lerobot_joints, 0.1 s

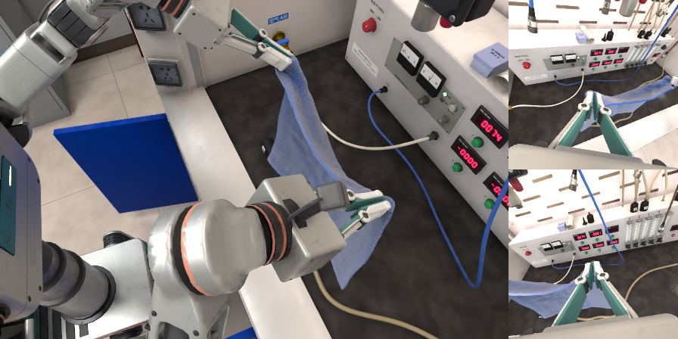R joints 106 41 -52 85 95 -103 -118, 734 -316 1368, 86 13 -49, 13 -99 -3, 4. L joints 123 3 -66 58 -141 103 1, 709 -23 1389, 73 -27 -63, -36 -93 -3, 3. Torso joints 254. Camera 531 -480 1821, 13 51 -85, 95 -32 -4
{"right_j1.pos": 106.4, "right_j2.pos": 41.0, "right_j3.pos": -51.6, "right_j4.pos": 85.4, "right_j5.pos": 94.8, "right_j6.pos": -103.3, "right_j7.pos": -117.7, "right_grip.pos": 3, "left_j1.pos": 122.5, "left_j2.pos": 3.1, "left_j3.pos": -66.0, "left_j4.pos": 57.6, "left_j5.pos": -141.4, "left_j6.pos": 103.0, "left_j7.pos": 1.4, "left_grip.pos": 2, "t1.pos": 253.8}

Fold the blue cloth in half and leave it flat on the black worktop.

{"right_j1.pos": 105.9, "right_j2.pos": 40.4, "right_j3.pos": -51.7, "right_j4.pos": 80.4, "right_j5.pos": 91.9, "right_j6.pos": -102.1, "right_j7.pos": -120.1, "right_grip.pos": 1, "left_j1.pos": 118.0, "left_j2.pos": 0.2, "left_j3.pos": -63.9, "left_j4.pos": 53.5, "left_j5.pos": -143.0, "left_j6.pos": 95.3, "left_j7.pos": 5.8, "left_grip.pos": 1, "t1.pos": 253.8}
